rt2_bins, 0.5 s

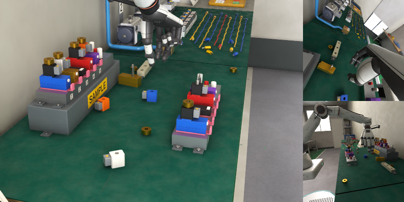R 668 -43 108, -2 0 -100, -26 -96 1, 38, tips 21 37 176, 34 96 178, 9 96 178, -14 57 94, -31 56 84. Base. Camera 350 1157 517, 24 -88 -41, -96 -27 2

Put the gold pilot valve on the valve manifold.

0 193 125 125 127 127 139 184 128 128 128 128 128 128 128 128 128 128 128 128 129 127 129 128 128 128
